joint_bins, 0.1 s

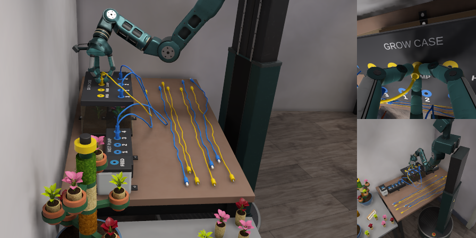R joints 35 27 92 49 -99 137, 501 -155 952, 3 26 -97, -87 -47 -15, 12, tips 0 -14 151, 12 7 151, -14 8 151. Torso joints 722. Base. Camera 954 1228 1529, -46 -77 -45, -88 47 8

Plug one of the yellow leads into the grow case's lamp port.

128 128 128 128 128 128 30 128 128 128 128 128 128 128 128 128 128 128 128 128
